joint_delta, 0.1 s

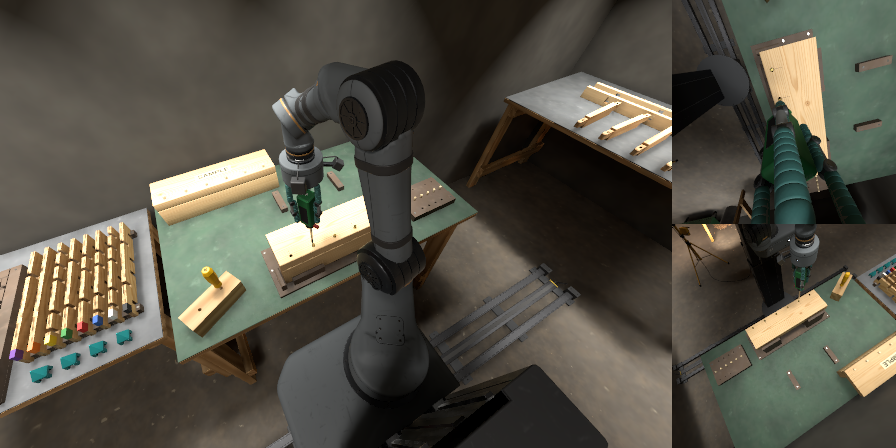R joints 35 -45 9 115 -17 67 -126, 474 -33 297, -1 1 -100, 88 48 -1, 49. Torso joints 858. Base. Camera 6 131 866, 55 -30 -78, -48 -88 0

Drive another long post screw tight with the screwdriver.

R502498497509499489509491
